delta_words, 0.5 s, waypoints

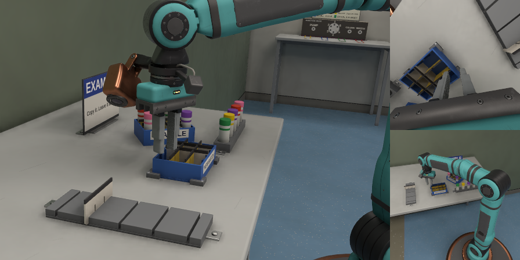R -41 269 768, 0 100 1, -67 1 -74, 24. Camera 342, 2 29 96, 100 -6 0

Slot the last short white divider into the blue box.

R left 58 down 1 near 92 cw 39
